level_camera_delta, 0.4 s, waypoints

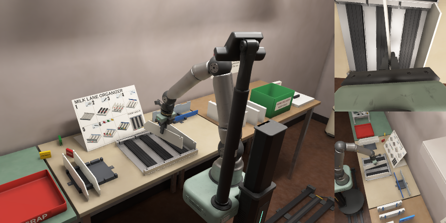R 12 799 1346, -12 99 11, 70 1 71, 5. Base. Camera 917, 2 45 89, 100 -5 0

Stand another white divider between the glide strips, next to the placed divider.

R516525511501517499495 B500500500
